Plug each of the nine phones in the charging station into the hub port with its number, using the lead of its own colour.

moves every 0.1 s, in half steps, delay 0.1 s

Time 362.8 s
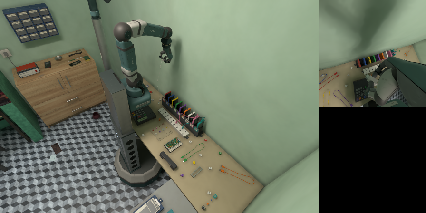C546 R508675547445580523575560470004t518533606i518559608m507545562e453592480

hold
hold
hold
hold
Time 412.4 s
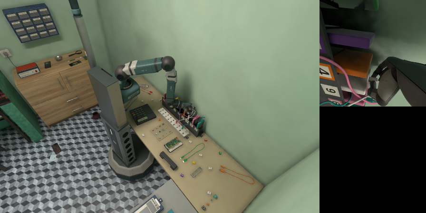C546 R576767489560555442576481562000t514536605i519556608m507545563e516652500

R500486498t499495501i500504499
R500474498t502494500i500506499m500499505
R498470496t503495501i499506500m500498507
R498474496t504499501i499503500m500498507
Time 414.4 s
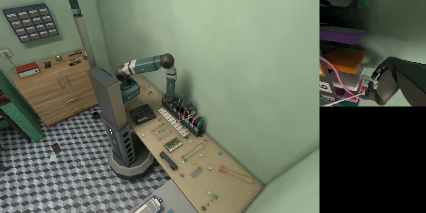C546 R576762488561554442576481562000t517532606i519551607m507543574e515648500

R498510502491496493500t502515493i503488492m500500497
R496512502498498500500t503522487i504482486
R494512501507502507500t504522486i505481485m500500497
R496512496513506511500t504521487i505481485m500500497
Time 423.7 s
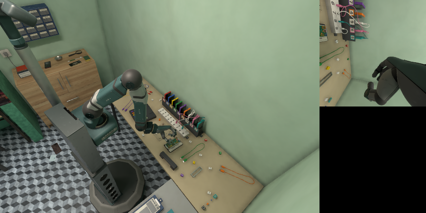C546 R527734405562555444574481564008t518531607i518564608m506544574e470620414

B534501481
B543500474
R502500500 B551499469
B557499467
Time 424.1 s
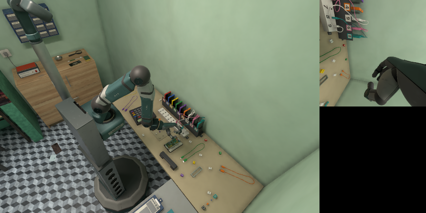C546 R537734410559555441578481560008t518531607i518564608m506544574e479620421

B563499466
R502502500 B565498464
B565498462
B564498464
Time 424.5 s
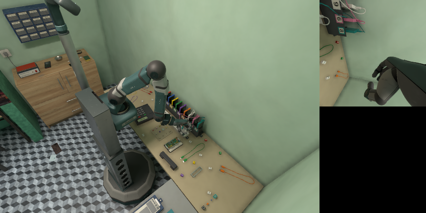C546 R556735417553555435583481552008t518531607i518564608m506544574e498620433

B561498467
B556498469
B548498474
B539499479
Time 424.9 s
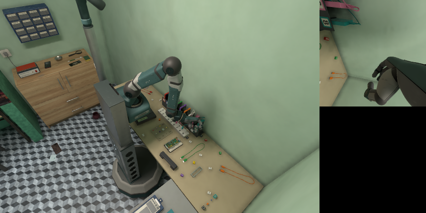C546 R574735421547555430588481544008t518531607i518564608m506544574e518620442

B529499485
R498498500 B519499490
hold
hold
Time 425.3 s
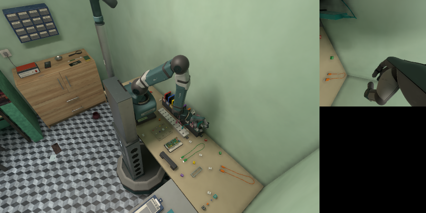C546 R582735422544555428590481540008t518531607i518564608m506544574e529620446

hold
hold
hold
hold
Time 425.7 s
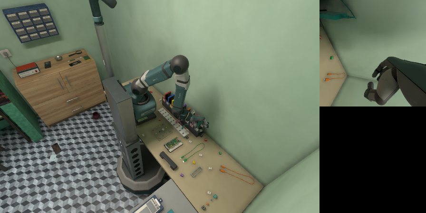C546 R581735422544555429589481540008t518531607i518564608m506544574e529620447

hold
R509514491514506497500t499493500i499506500 B500500500
R520532482529514493500t499491501i499508499
R529550471543522489500i499506500
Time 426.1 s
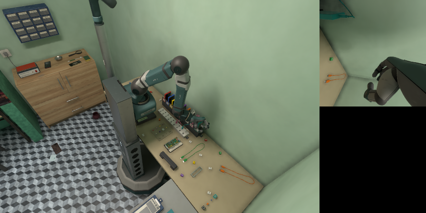C546 R583738420542561433591475533016t517525607i517569608m506544574e531622445

R536560464553528486500t500497500
R538566462557530484500t500499499i500501500
R540566462557532484500
R540566462559532484500
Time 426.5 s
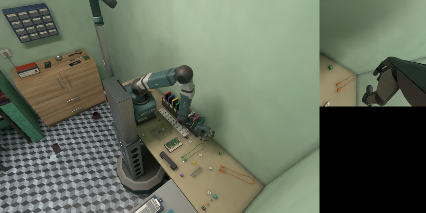C546 R590751414538578450591458503020t517522607i517571608m506544574e535630440

R540566462556532482500
R538568462556534480500
R538568462556534480500
R540568464556534480500
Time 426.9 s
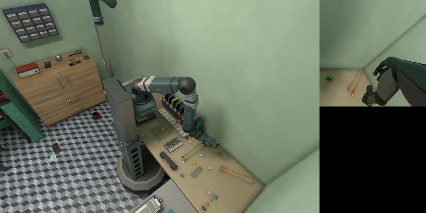C546 R599766406540589477580454462021t517522606i517572608m506544574e540644433

R540568462554534478500
R538568462554534478500
R538568462552534478500
R538568462552536478500
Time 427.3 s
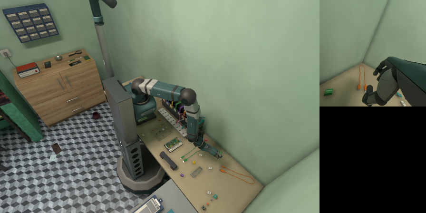C546 R610783398554584504555468423021t517522606i517572608m506544574e543665427

R536566462552534480500
R533558466546532481500
R527550471539526484500
R520536478527520489500
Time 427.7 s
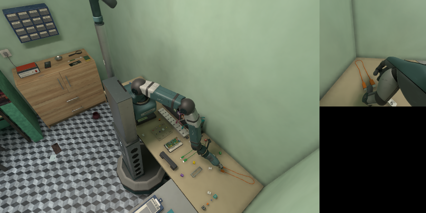C546 R618796391568572517532493405021t517522606i517572608m506544574e543681425

R512524485517512492500
R505512491510508495500
R501504494
R500502496
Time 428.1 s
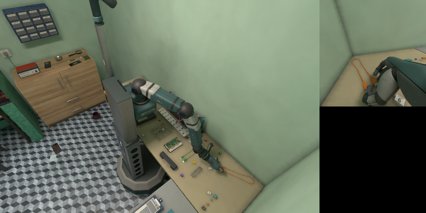C546 R620799390572567519525500403021t517522606i517572608m506544574e543685425

R500500498500500500500
R500500500
hold
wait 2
R519510504497494506500t500501500i500498500
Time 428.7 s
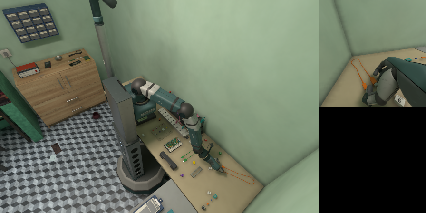C546 R620799389572567519525500403021t517522606i517572608m506544574e543686425

R537522508495490513500t500505499i501495499m500500498
R539530508495488515500t500502500i500498500m500500499
R531530507497490510500t500505499i501495499m500500498
R517526504499496506500t500499501i500502501m500500501
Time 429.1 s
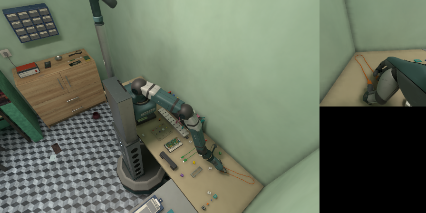C546 R627805391564573522532500405016t517525606i517569607m506544573e543691427

R504522502
R500514500
Rm500500501
R498504500500500500500
